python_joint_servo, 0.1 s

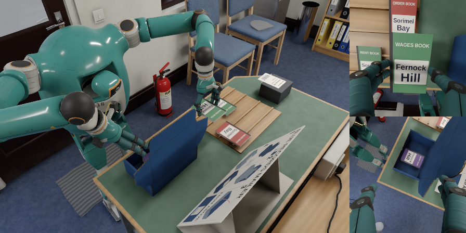R joints 99 63 -65 85 119 -91 20, 489 -154 261, -9 36 -93, 89 45 9, 126, tips 0 -75 146, 12 74 147, -12 74 147. L joints 79 77 -64 110 -92 84 -38, 463 285 115, 13 1 -99, 0 -100 -1, 76, tips 0 50 146, 12 -43 147, -12 -43 147. Torso joints 478. Base. Camera 971 -379 847, -53 49 -69, 70 71 -4
right.servo_j([1.731, 1.099, -1.137, 1.475, 2.085, -1.596, 0.351])
right.gripper.move(0.126)
right.move_thumb(0.000, -0.075, 0.146)
right.move_index(0.012, 0.074, 0.147)
right.move_middle(-0.012, 0.074, 0.147)
left.servo_j([1.386, 1.343, -1.122, 1.925, -1.598, 1.464, -0.664])
left.gripper.move(0.076)
left.move_thumb(0.000, 0.050, 0.146)
left.move_index(0.012, -0.043, 0.147)
left.move_middle(-0.012, -0.043, 0.147)
torso.move(0.478)
base.move(0.000, 0.000, 0.000)

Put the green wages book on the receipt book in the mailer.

right.servo_j([1.712, 1.077, -1.149, 1.400, 2.092, -1.552, 0.434])
left.servo_j([1.451, 1.244, -1.156, 1.978, -1.606, 1.490, -0.509])
left.gripper.move(0.061)
left.move_thumb(0.000, 0.031, 0.145)
left.move_index(0.012, -0.028, 0.145)
left.move_middle(-0.012, -0.029, 0.145)
